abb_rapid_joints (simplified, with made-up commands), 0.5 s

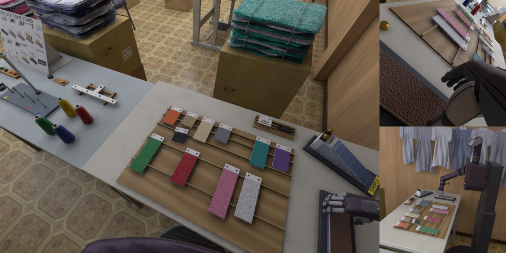R joints 11 73 -36 72 120 -69 -107, 332 -421 827, -2 0 -100, 15 99 -1, 76, tips 13 -6 104, 18 83 106, 4 83 105, -11 82 102, -24 80 90. Torso joints 726. Base. Head 15 54. Camera 120 15 1437, 56 16 -81, 26 -96 0
MoveAbsJ [10.5,72.7,-35.8,71.5,119.8,-68.5,-107.1], v10, fine, tool0;
g_MoveTo 76.0;
Set_thumb [13.0,-5.9,104.5];
Set_index [17.8,82.8,105.5];
Set_middle [3.6,82.6,105.4];
Set_ring [-11.5,82.1,102.3];
Set_little [-23.6,80.1,89.7];
Set_torso [725.5];
Set_base [0.0,0.0,0.0];
Set_head [15.2,54.3];

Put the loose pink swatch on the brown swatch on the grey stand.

MoveAbsJ [11.9,74.4,-41.6,97.3,110.7,-53.1,-83.3], v300, fine, tool0;
g_MoveTo 77.8;
Set_thumb [13.1,-5.5,104.6];
Set_index [17.7,84.1,105.4];
Set_middle [3.6,85.0,105.1];
Set_ring [-10.6,85.1,102.3];
Set_little [-23.6,84.1,87.7];
Set_torso [726.8];
Set_base [-0.1,-0.2,0.0];
